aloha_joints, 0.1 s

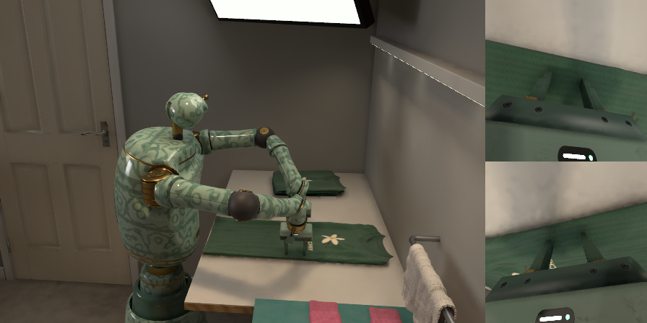R joints 104 27 -112 88 120 -66 -14, 538 -84 840, 0 25 -97, -100 2 0, 54. L joints 110 9 -124 79 125 -94 3, 541 124 841, 1 35 -94, 100 -3 0, 55. Torso joints 260. Base. Camera 522 -1575 1708, -11 94 -33, 99 11 -1
[1.916, 0.155, -2.161, 1.379, 2.186, -1.648, 0.060, 0.50, 1.815, 0.464, -1.963, 1.543, 2.095, -1.153, -0.251, 0.49, 0.260, 0.000, 0.000, 0.000]

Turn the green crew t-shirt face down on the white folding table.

[1.909, 0.153, -2.161, 1.373, 2.181, -1.645, 0.058, 0.50, 1.807, 0.461, -1.963, 1.536, 2.091, -1.150, -0.256, 0.49, 0.260, 0.000, 0.000, 0.000]
